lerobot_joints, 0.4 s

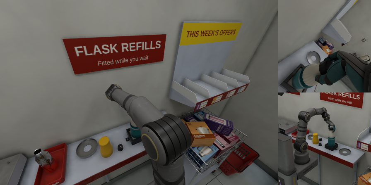R joints 5 8 12 97 -38 85 108, 441 -66 200, 0 0 -100, -8 -100 0, 35, tips 14 15 104, 18 63 105, 4 63 105. Torso joints 519. Base. Camera 19 120 652, 75 -37 -54, -44 -90 0
{"j1.pos": 4.9, "j2.pos": 8.2, "j3.pos": 11.9, "j4.pos": 96.9, "j5.pos": -37.9, "j6.pos": 85.0, "j7.pos": 108.3, "grip.pos": 44, "thumb_x.pos": 13.6, "thumb_y.pos": 15.2, "thumb_z.pos": 104.4, "index_x.pos": 18.2, "index_y.pos": 63.1, "index_z.pos": 105.0, "middle_x.pos": 3.6, "middle_y.pos": 62.9, "middle_z.pos": 104.9, "t1.pos": 519.5, "forward.pos": 0.0, "left.pos": 0.0, "turn_left.pos": 0.0}

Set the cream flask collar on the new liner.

{"j1.pos": 5.1, "j2.pos": 6.7, "j3.pos": 12.0, "j4.pos": 99.0, "j5.pos": -38.5, "j6.pos": 82.3, "j7.pos": 105.8, "grip.pos": 48, "thumb_x.pos": 13.5, "thumb_y.pos": 14.0, "thumb_z.pos": 104.4, "index_x.pos": 18.1, "index_y.pos": 65.5, "index_z.pos": 105.0, "middle_x.pos": 3.4, "middle_y.pos": 65.1, "middle_z.pos": 105.0, "t1.pos": 519.3, "forward.pos": 0.0, "left.pos": 0.0, "turn_left.pos": 0.0}
